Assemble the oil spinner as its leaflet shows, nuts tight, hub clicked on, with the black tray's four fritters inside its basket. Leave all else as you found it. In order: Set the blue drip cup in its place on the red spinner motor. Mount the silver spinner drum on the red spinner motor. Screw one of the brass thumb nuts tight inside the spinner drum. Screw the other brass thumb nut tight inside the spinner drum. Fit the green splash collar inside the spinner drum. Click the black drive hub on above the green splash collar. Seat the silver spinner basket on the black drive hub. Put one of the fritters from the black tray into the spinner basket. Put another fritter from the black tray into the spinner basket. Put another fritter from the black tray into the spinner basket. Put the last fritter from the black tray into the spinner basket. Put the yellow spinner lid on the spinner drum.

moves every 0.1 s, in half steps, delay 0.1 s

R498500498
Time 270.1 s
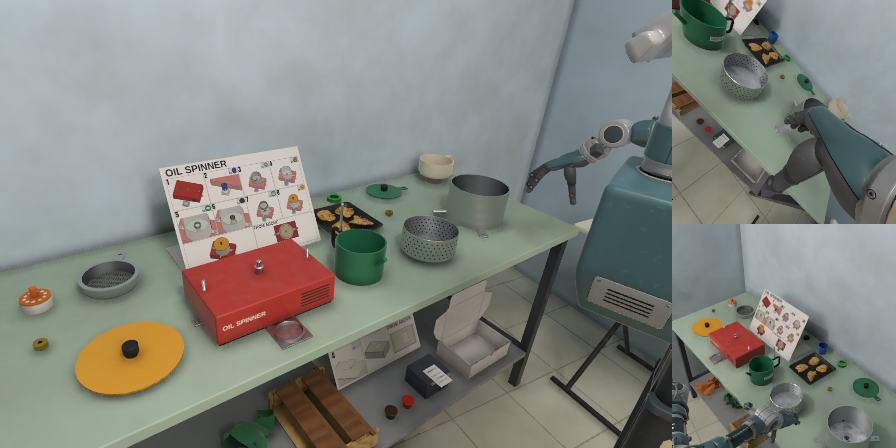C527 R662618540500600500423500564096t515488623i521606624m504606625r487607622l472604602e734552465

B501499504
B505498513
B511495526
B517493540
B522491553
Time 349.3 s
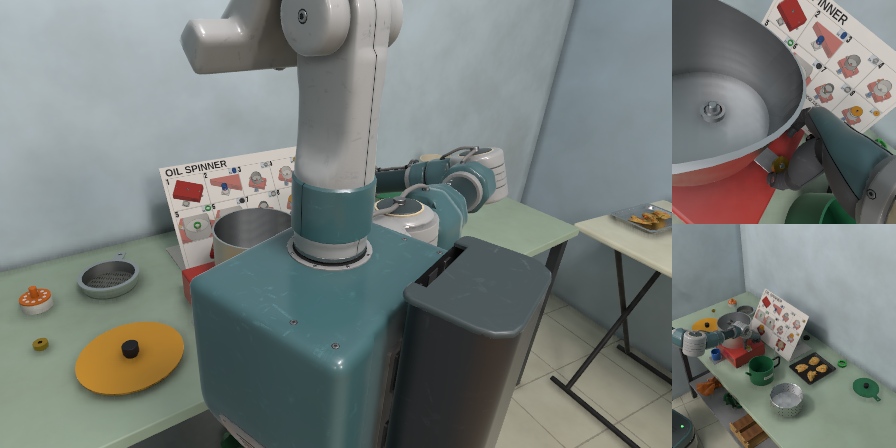C527 R488648502489599487425500566065t516505624i524584626m506585625r490540566l479539560e575573447

R556500538t499504500e514506489
R525498563t496504500e477498517
R471500561t496503500
R453498528
R476500489
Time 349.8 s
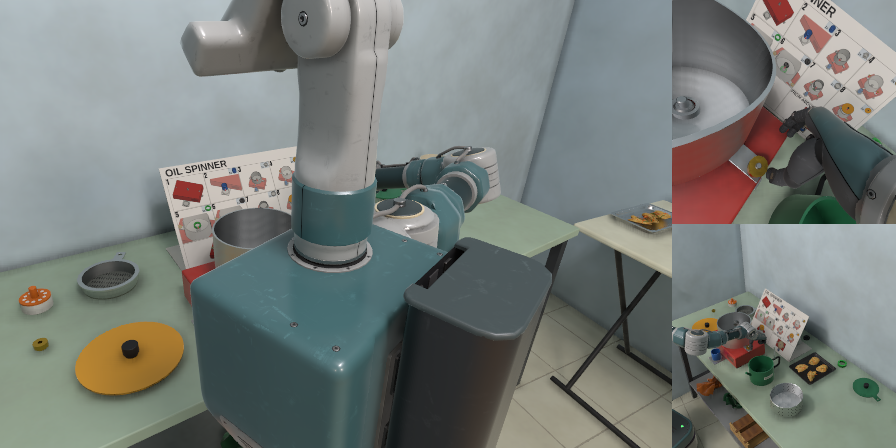C527 R490648513489599487425500567060t516509624i524584626m506585625r490540566l479539560e572574449

R506496464
R520496455
R506498454t505493500
R482500455t508491501
R472498457t511493501
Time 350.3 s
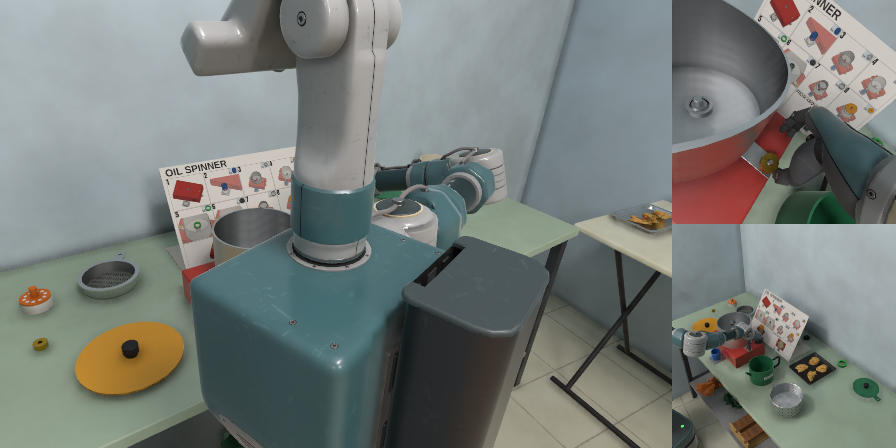C527 R491648506489599488425500567060t507509624i524584626m506585625r490540566l479539560e575573447

R486498465t512500501
R528498501t506503500e517504487
R558500538t499504500e514506489
R525498563t496503500e479502515
R469498563e440496541
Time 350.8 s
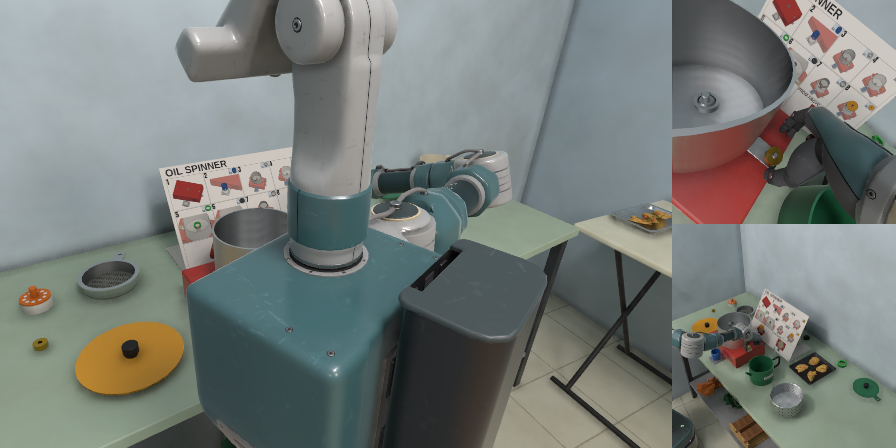C527 R495648507489599487426500567062t518508625i524584626m506585625r490540566l479539560e577574446

R452498542t498501500
hold
hold
hold
hold
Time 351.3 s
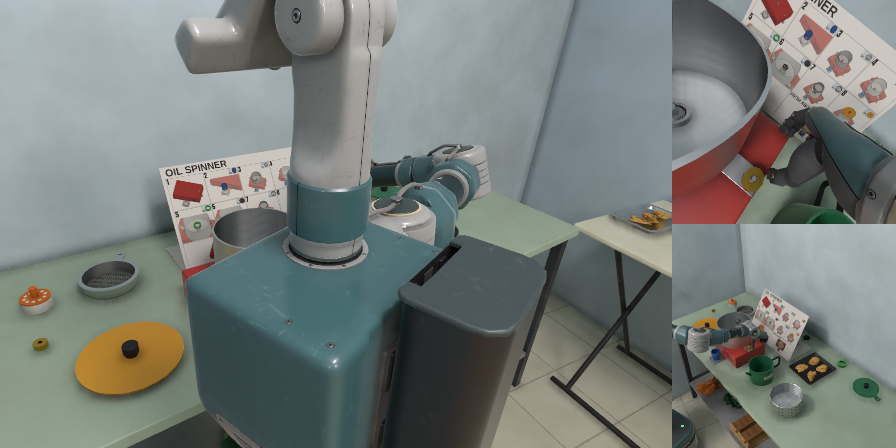C527 R489648514489599487425501567060t515509625i524584626m506585625r490540566l479539560e569573451

hold
hold
R498500496
R498500496
hold
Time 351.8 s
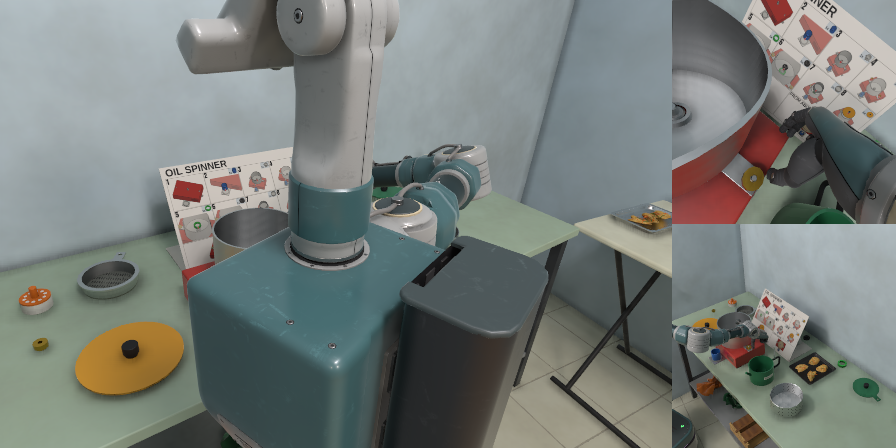C527 R489649514489599487425500567060t515509625i524584626m506585625r490540566l479539560e569573451

hold
hold
R499494480
R501492466500500502500
R510494458
R516496457t503497500
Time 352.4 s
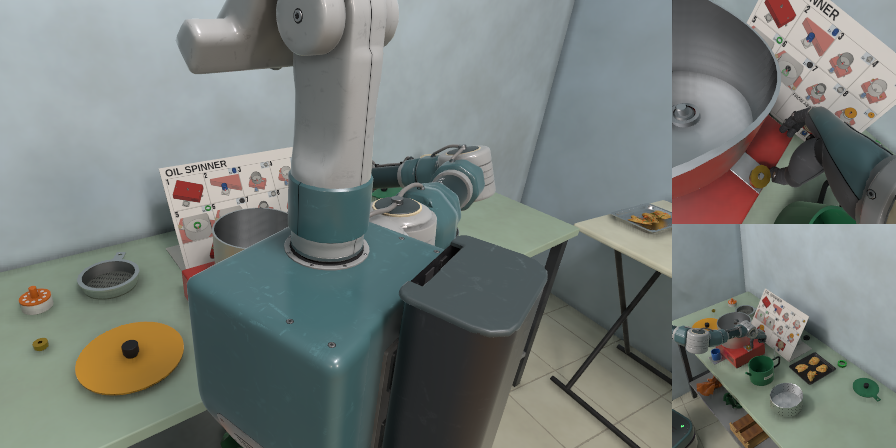C527 R489648511488599488425500567055t511514624i524584626m506585625r490540566l479539560e570573450

R502498456t507493501
R482498457t509492501
R474498457t512496501
R487498467t512502500
R528500501t504503500
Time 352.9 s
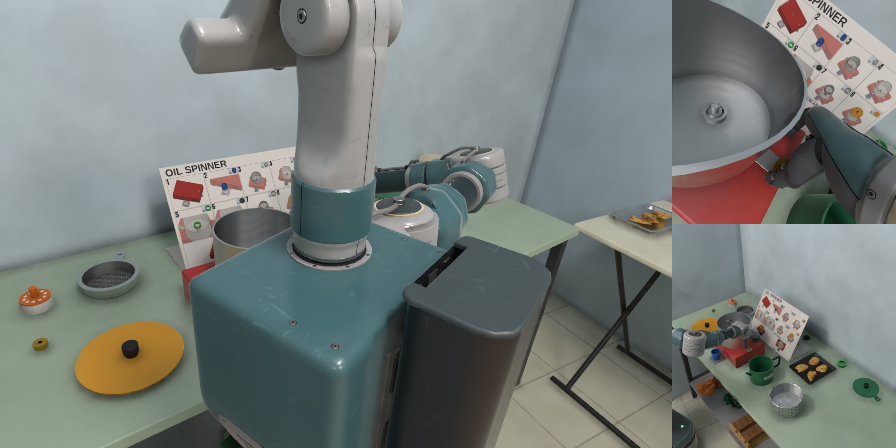C527 R488648502488599487425500566064t517506625i524584626m506585625r490540566l479539560e575573447

R556500538500500500500t498503500
R525500563t496502500
R469498563
R451498528t498501500
R476498489
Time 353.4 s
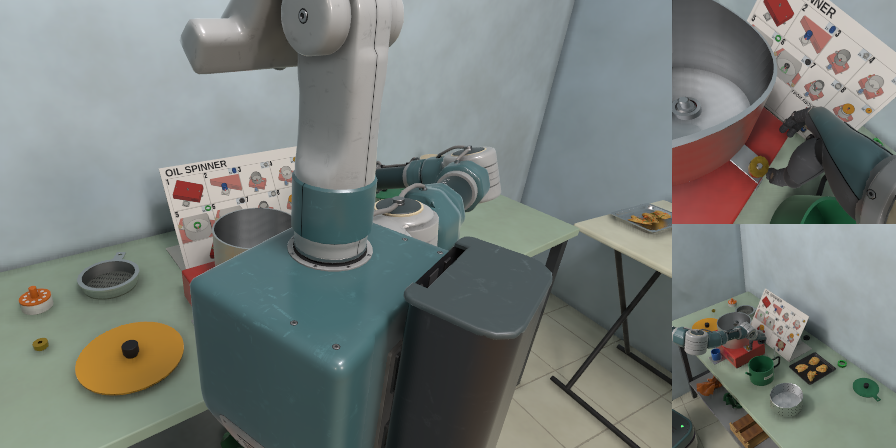C527 R490648513488598487425500566060t516509624i524584626m506585625r490540566l479539560e572573449

R508496462
R520496455
R506498454t506492501
R484500455t510489501
R474500455t514492501
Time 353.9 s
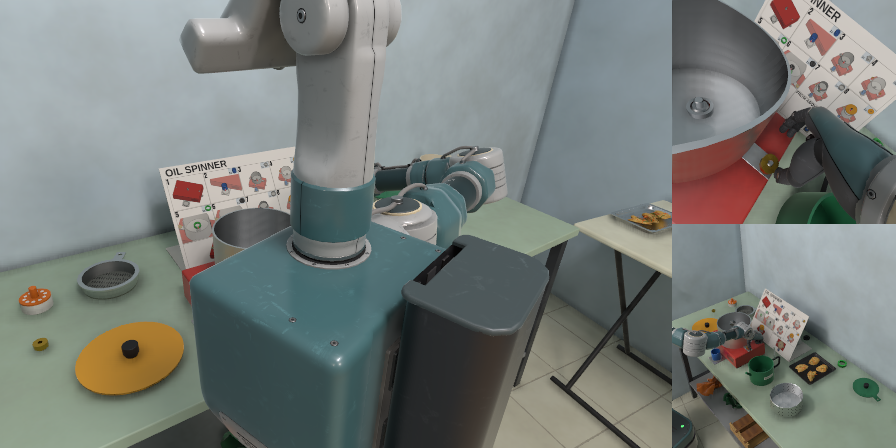C527 R491648506489599488425500566060t505510624i524584626m506585625r490540566l479539560e575573447

R486498465t514500501
R528500499t505503500
R556500538t498503500
R525500563t496503500
R469498563t496502500
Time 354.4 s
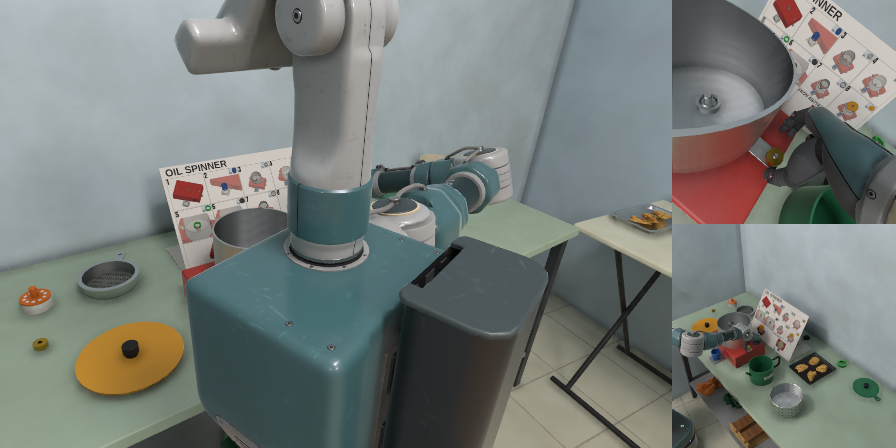C527 R495648506488599487425500567062t518507625i524584626m506585625r490540566l479539560e577572446

R451498528
R475498487
R508496462
R520496455
R506498454t506492501
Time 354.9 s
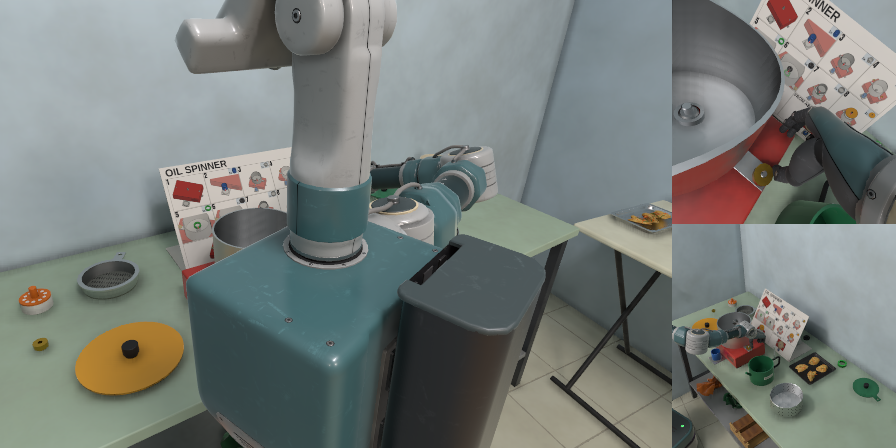C527 R490648510488599488425500566053t509517624i524584626m506585625r490540566l479539560e572573449

R482500455t509490501
R472498455t513493501
R486498465t514500500
R528498499t506503500
R558500538t498503500
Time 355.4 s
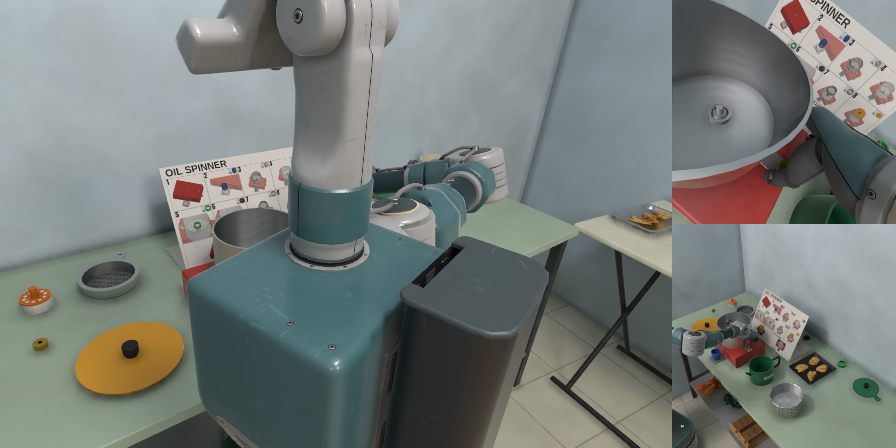C527 R488648501489599487425500566063t519506624i524584626m506585625r490540566l479539560e575573447

R525500563t495503500
R469500561
R451498528
R476498489
R508496462
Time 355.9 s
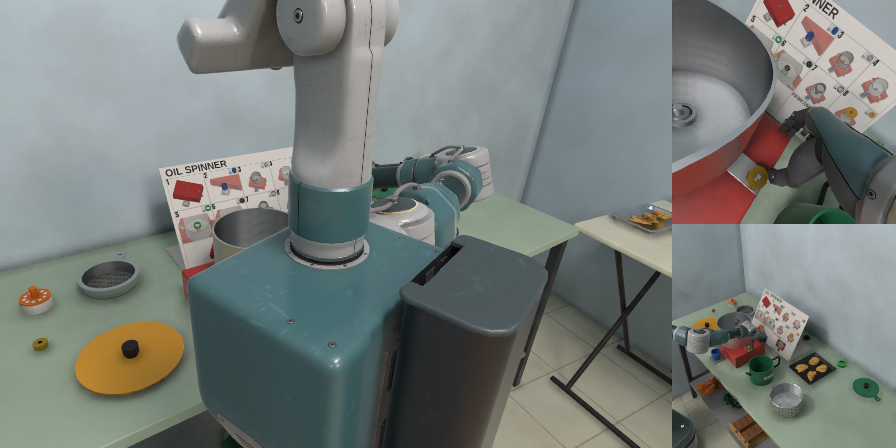C527 R488649513489598487425500566060t514509624i524584626m506585625r490540566l479539560e570574450

R520496455
R506498454t506493501
R480498455t509491501
R472498455t512494501
R487498467t512501501
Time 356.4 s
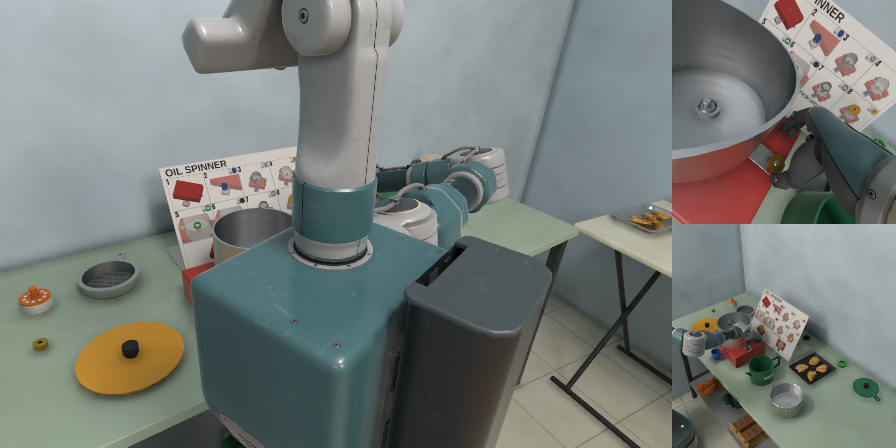C527 R490648504489599487425500566065t511504624i524584626m506585625r490540566l479539560e575573447

R530500501t505503500
R556500538t498503500
R525500563t496503500
R469498561
R451498526
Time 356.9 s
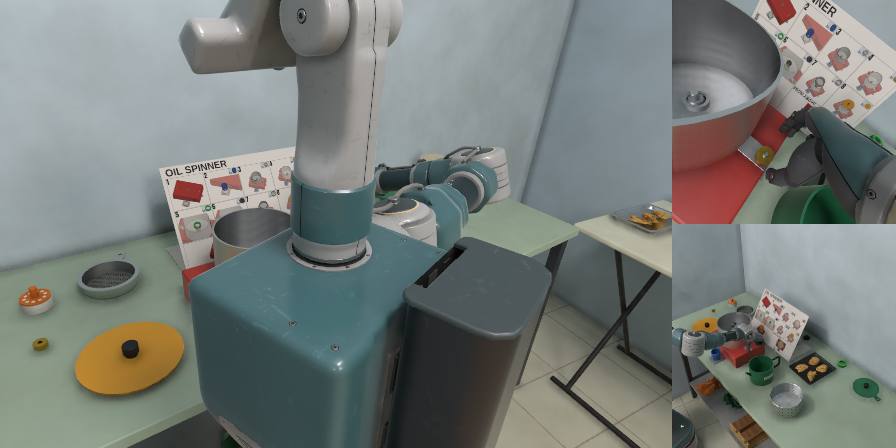C527 R494648510488598487425500567061t516509625i524584626m506585625r490540566l479539560e575573447

R475498487
R508496464
R520496457
R504498456t506493500
R482500455t509491501
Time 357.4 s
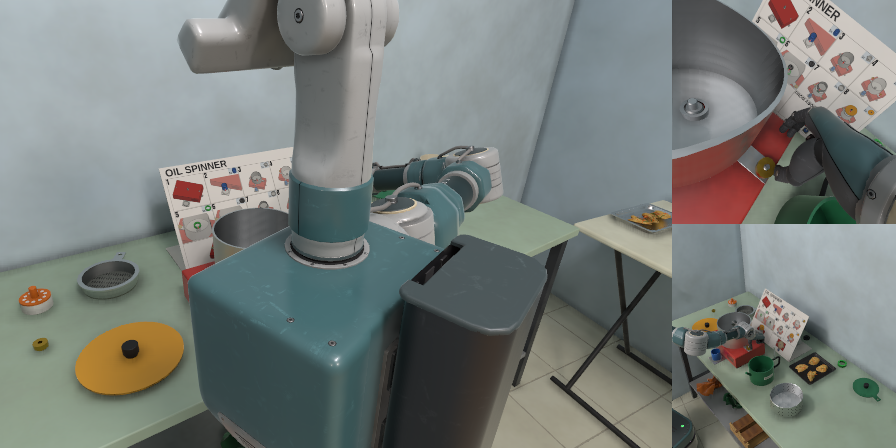C527 R491648508489599488425500566054t507515624i524584626m506585625r490540566l479539560e573573448

R472498455t512493501
R484498463t513500501
R528498499t506503500
R558500536t499503500
R525500563t496503500
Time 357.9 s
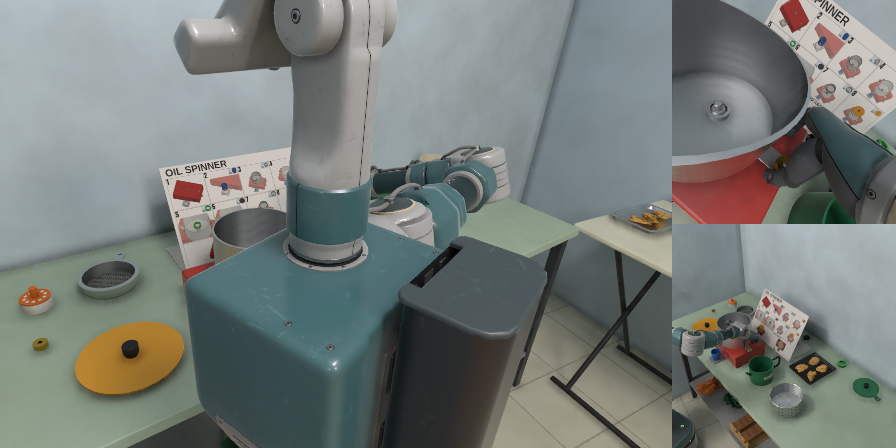C527 R491648503489599487425500566063t519507625i524584626m506585625r490540566l479539560e576572446

R469500563
R451498528
R476496489t499501500
R508496462
R520496455t503499500
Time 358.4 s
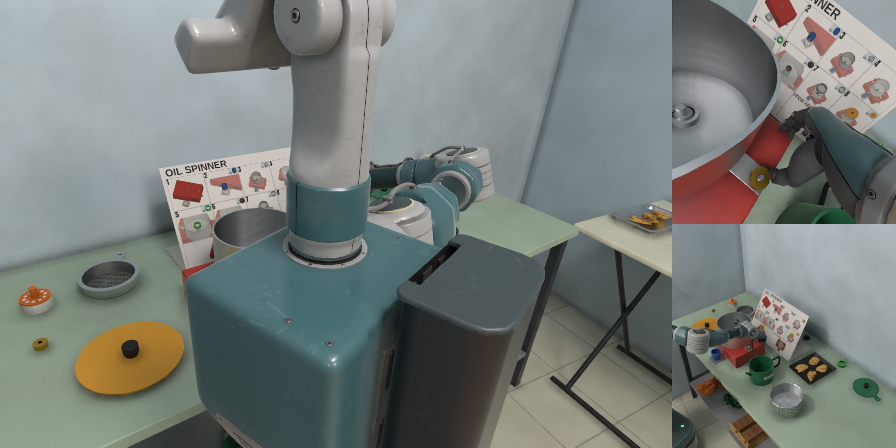C527 R488648511489599487425500566056t511513624i524584626m506585625r490540566l479539560e570574450

R504498454t506493501
R480498455t509491501
R472498457t512494501
R486498465t513501500
R528500499t505503500
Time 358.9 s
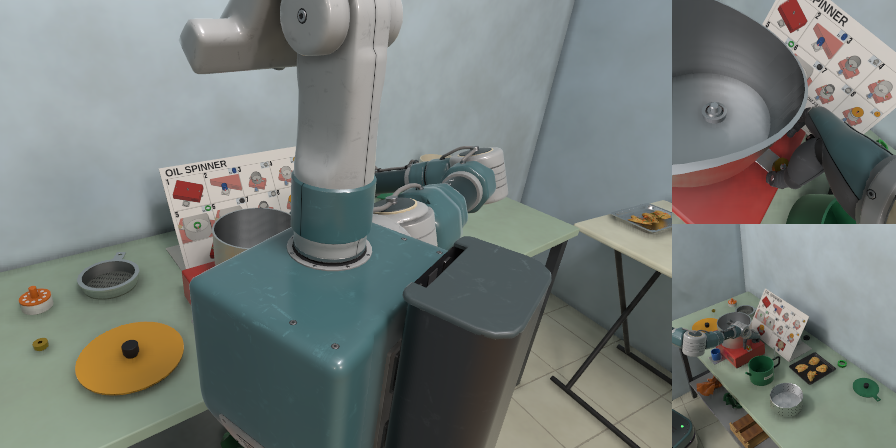C527 R488648502489599487425500566064t516505625i524584626m506585625r490540566l479539560e575573447

R558500536t498503500
R525500565
R469500565t496502500
R452498542
hold
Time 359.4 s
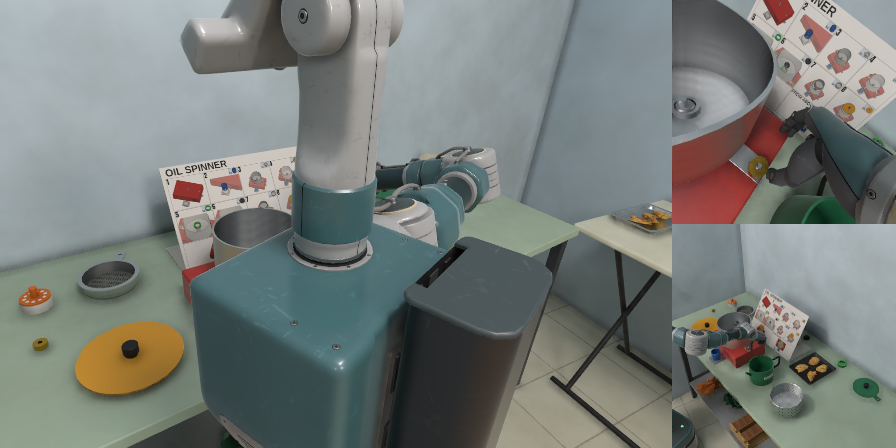C527 R490649513488598487425500566061t516509624i524584626m506585625r490540566l479539560e572574449

hold
R504496494
hold
hold
R499500484
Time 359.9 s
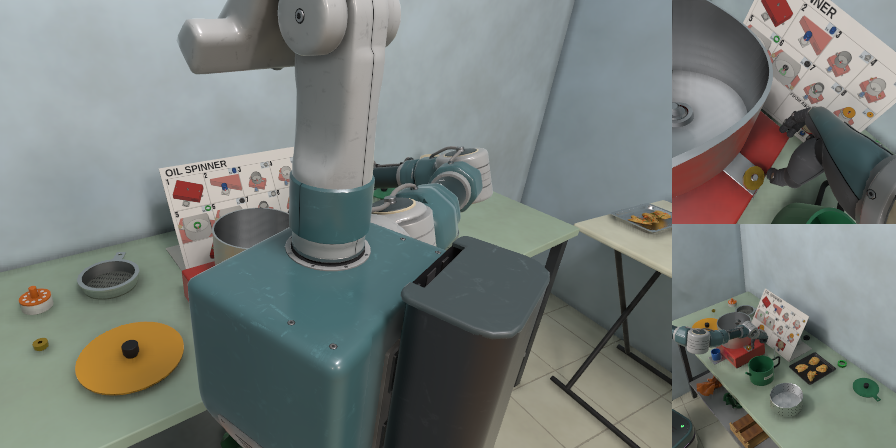C527 R489648514488598487425500567060t515509624i524584626m506585625r490540566l479539560e569575451

R503498470
R512498459
R518498457
R502500456t506494501
R482500457t509492501
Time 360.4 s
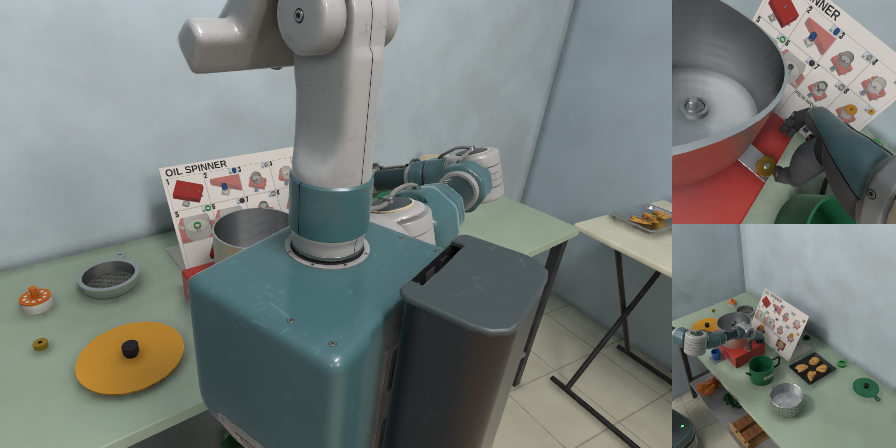C527 R492648508489599488425500566054t508515624i524584626m506585625r490540566l479539560e574573448

R474498455t512492501
R486500457t517493501
R524498493500502500500t515501501
R556500538t501503500
R523500567t496503500
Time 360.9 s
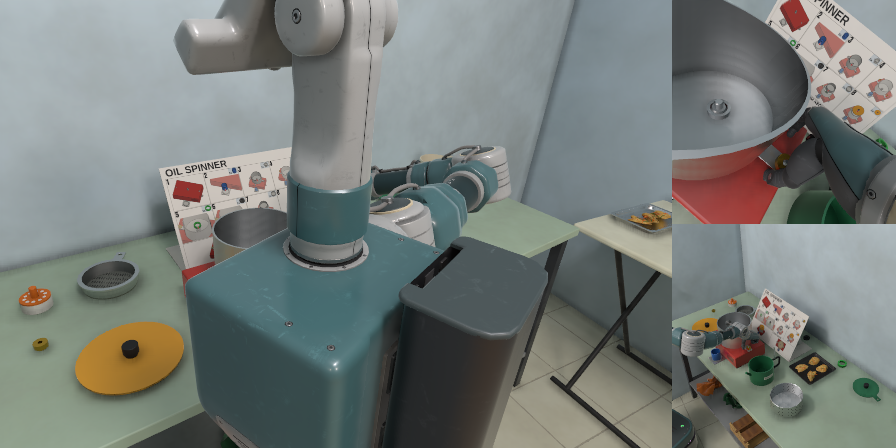C527 R492649503489599488425500566064t520506625i524584626m506585625r490540566l479539560e576572446

R469500565t495503500
R451500528t497502500
R475496487
R508494462
R520496455
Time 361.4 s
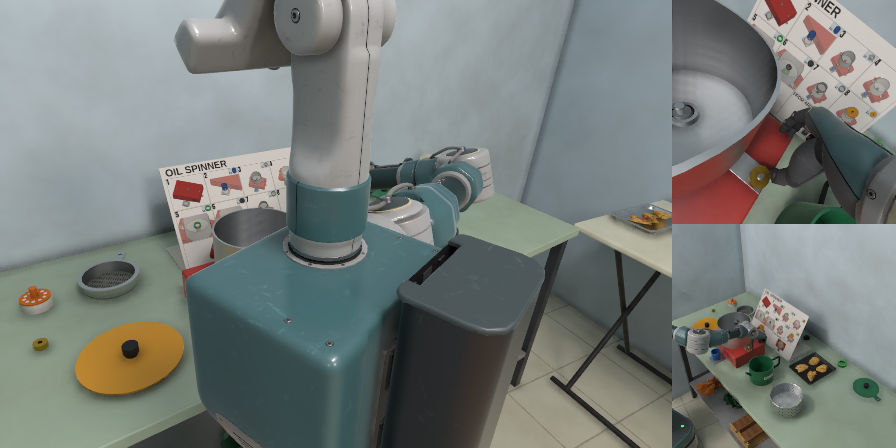C527 R489649511489599487425500566056t511513624i524584626m506585625r490540566l479539560e570574450

R506498456t506492501
R484500455t508488501
R478500451t512481501
R486500445t518479502
R504502446496492500500t524476503
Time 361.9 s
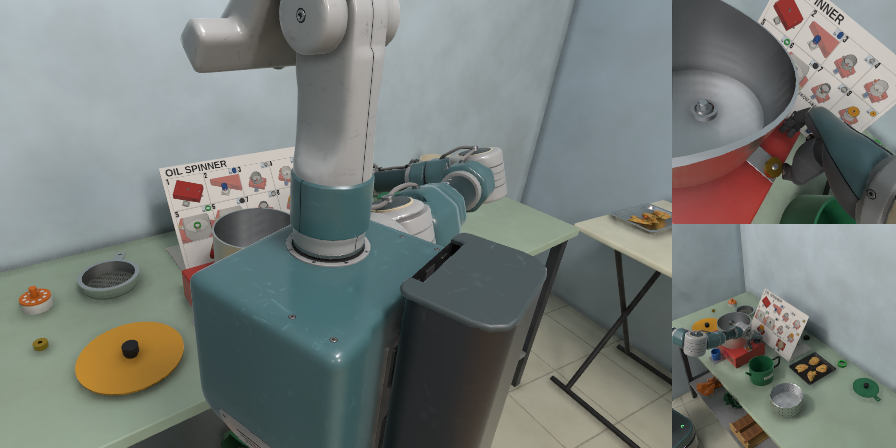C527 R489648505489599489425499566045t496524621i524584626m506585625r490540566l479539560e575573447

R520502451496486500500t529472503
R531504467496482498500t537468503
R532500501500484500500t514493500
R521504513498488500500t496508501
R508504510t489512501
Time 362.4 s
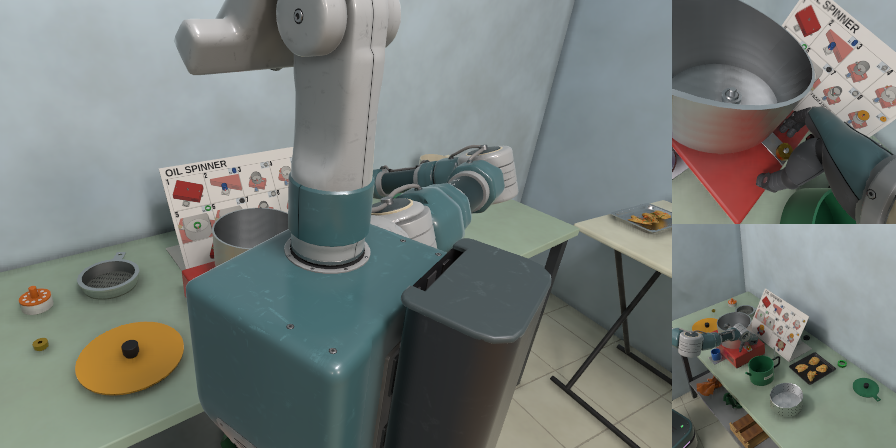C527 R495648499491599486416500555072t526498624i524584626m506585625r490540566l479539560e578571445

hold
hold
R500496494t499502500
Rt499504500i500495500m500495501
Rt499510500i500489500m500489501
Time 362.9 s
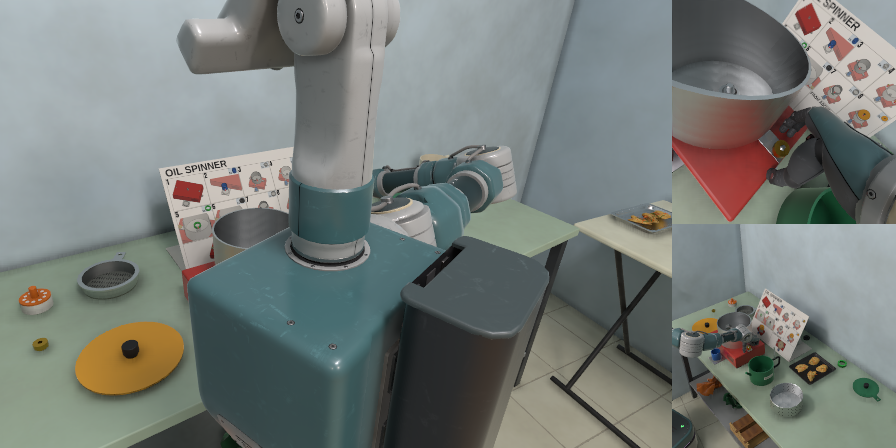C527 R495649501491599486416500554061t515509624i524584626m506585625r490540566l479539560e578571445

Rt500511500i500488500m500488500
Rt500511500i500488500m500487500
Rt500510500i500487500m500487500
Rt500510500i500487500m500488500
Rt500510500i500494500m500494500
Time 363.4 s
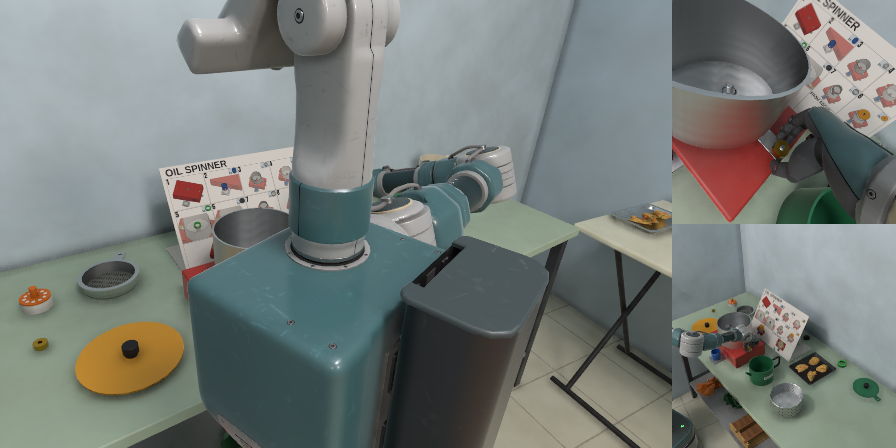C527 R495649501491599486416500554028t515523625i524566626m506567626r490540566l479539560e578571445

Rt500508500i500497499m500497499
Rt501508497i499493497m500493496r500500499l500501499
Rt502522492i498485495m500486494r500500497l501501498
Rt504533485i496479492m499479490l501500497
Rt503533485r500500497l501500497
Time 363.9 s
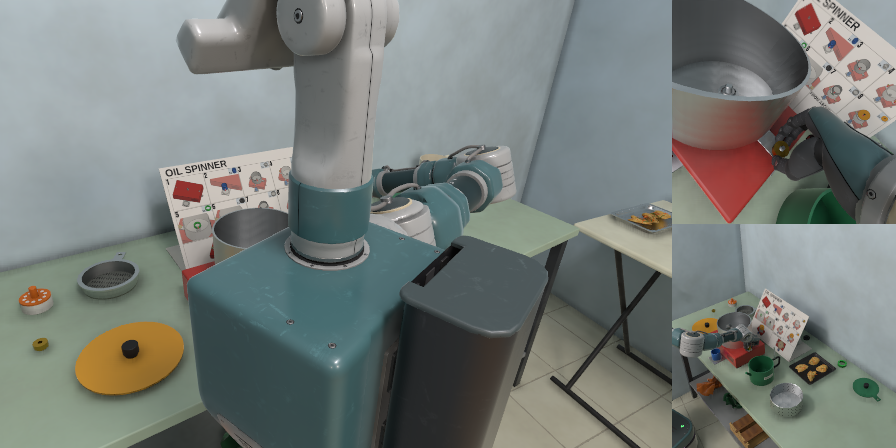C527 R495649501491599486416500554020t516529624i525563626m506564626r491540564l479539558e578572445

R502498496500508500500t503535485i496479492m499479491r500500497
R504498496500522500500t503534485i497478492l500500498
R504498496500532500500r500500497l500500498
R504498496500536500500
R504498496500538498500t506534485r499500497l500501498
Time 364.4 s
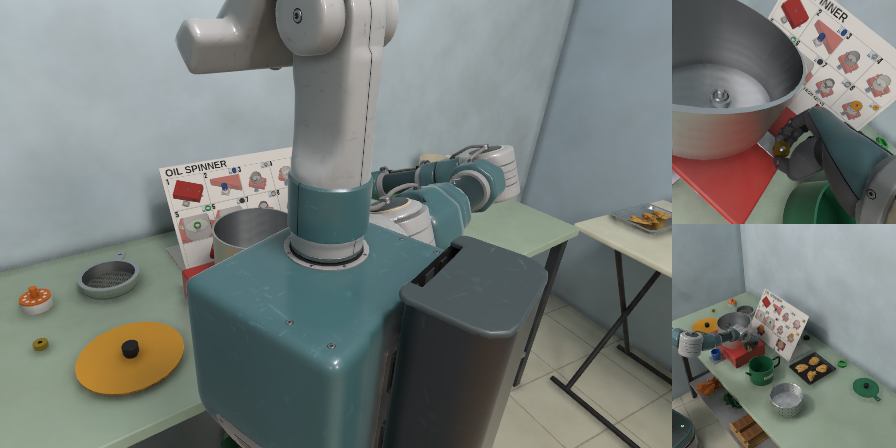C527 R495649501488598487425500566018t513530624i524562626m504563626r491540560l479539555e579571444

R504500496500538498500
R504500496500538500500
R506500496500538500500t511534485m501479489r500501499l500501498
R506500498500534498500
R506500498500526498500t514532486i497482492
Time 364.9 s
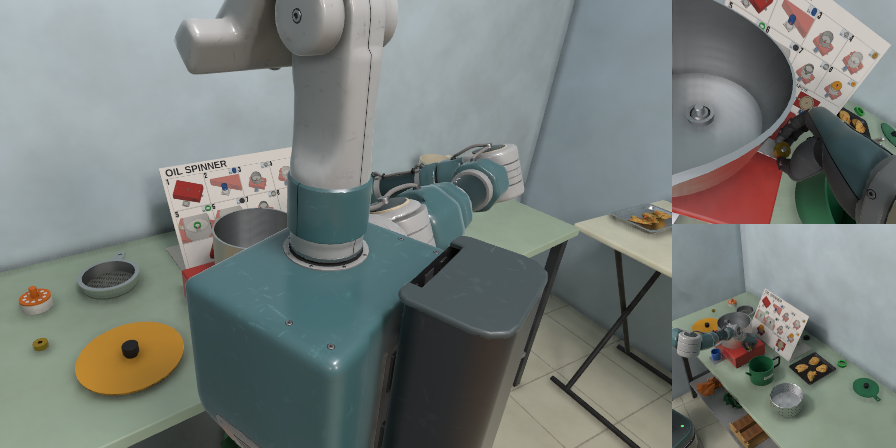C527 R494649500485598491449500586017t507531623i524560626m504564626r490540557l478541552e580570443

R506500498500518498500t515532486r500501499l500501499
R506500498500516500500
R504498498500516500500t516531487i494482492m502479490r500501499
R504498498500514500500t516531486i493480491r500502499
R504498498500514500500
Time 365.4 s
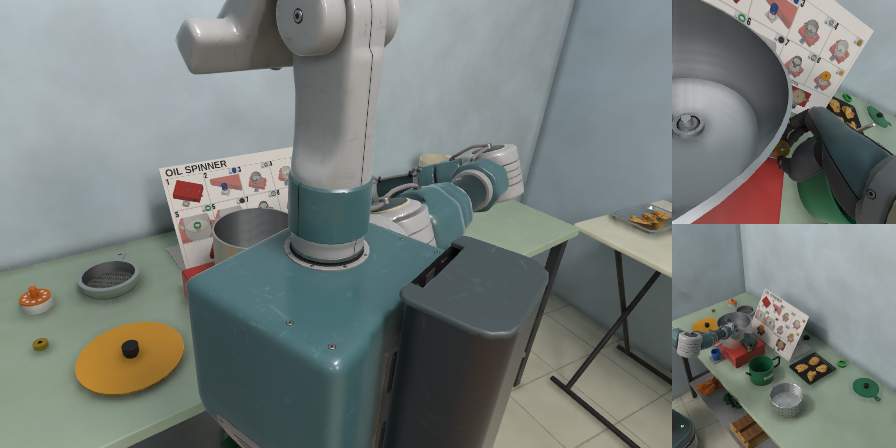C527 R495649500484599494462500592015t508532623i525561626m503564626r490542556l478542551e580570443

R504498498500514498500t517532486
R504498498500516498500
R502498494500514500500t516533485i498475490m502481491
R500498492500514500500i499474489m501484492
R498498492500514500500
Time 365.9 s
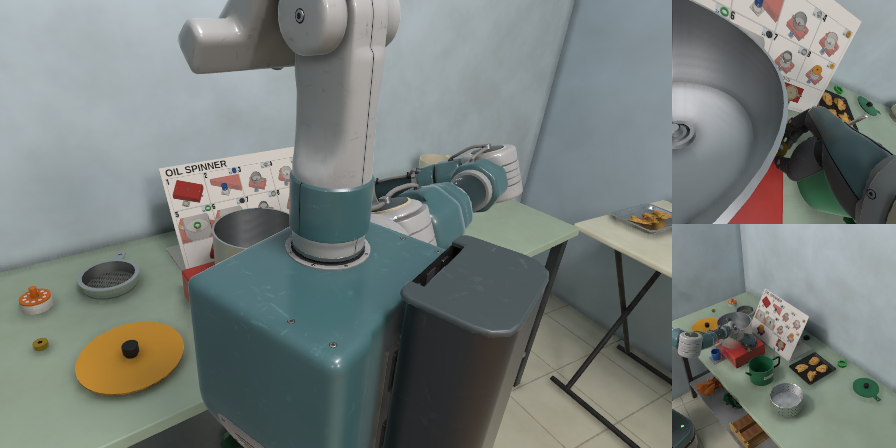C527 R496649501484599496472500596016t513531623i526564626m505560625r490543556l478542551e580570444

R492496490500518502500t511532486i491473488m500489495
R490496490500526502500t510529488m501497499
R490496494500526502500t510525489i488475489m501507504
R488496495t510523490i498477492m501508504
R486496495500504502500i502475491
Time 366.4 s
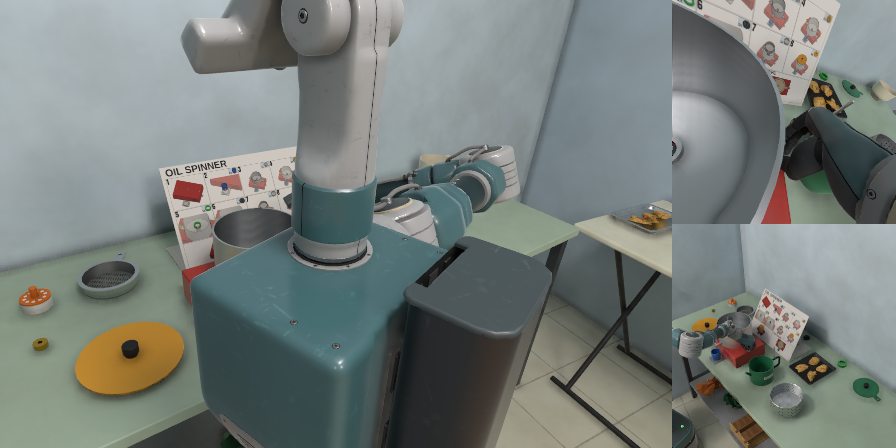C527 R498649501484599499491500600010t515533623i518565626m505551621r490543556l478542551e578571445

Rt510525489i501474490m500501500
Rt508524490i499475490m500492495
R498498498500500500500i497475490 B500500500
hold
Rt507526489i496472489m499496499
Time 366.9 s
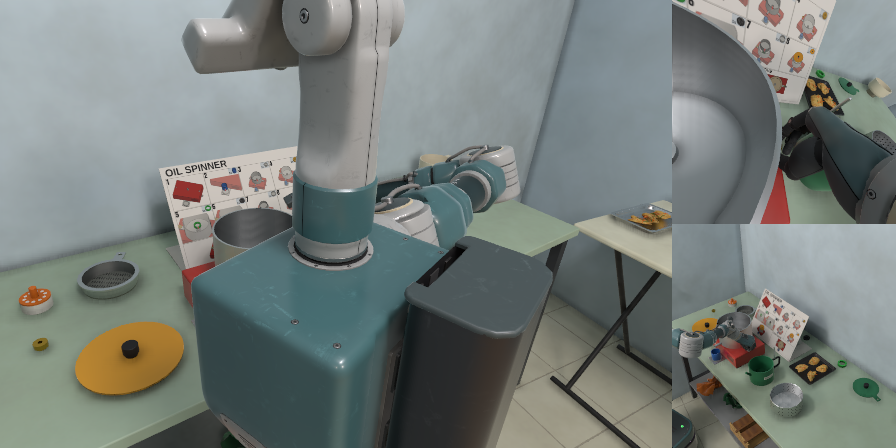C527 R499649501485599499493500600007t517534623i523563626m506548619r490543556l478542551e578571445

hold
R490498496t506525490i498474490
hold
hold
hold
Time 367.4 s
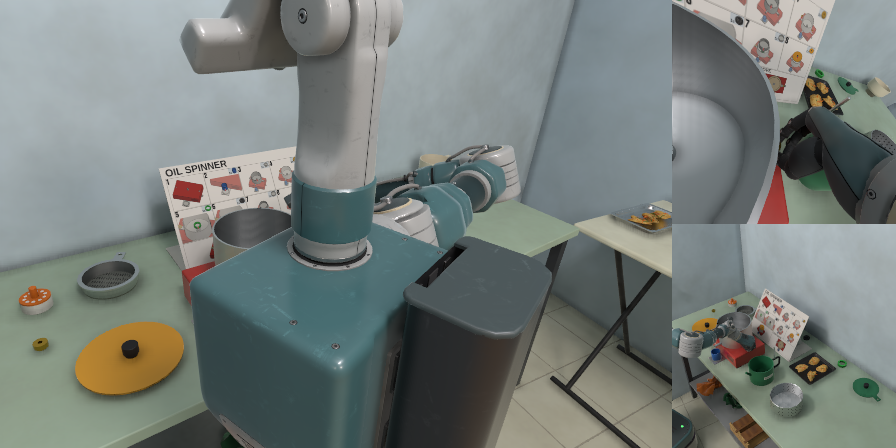C527 R499649501485599499493500600004t517534623i523562626m505545618r490543556l478542551e579571445

R500500498500500500500
hold
Rt505526489i497473489m500498500
R488496493t501518492i499485494
Rt499512494i499486495
Rm500497500
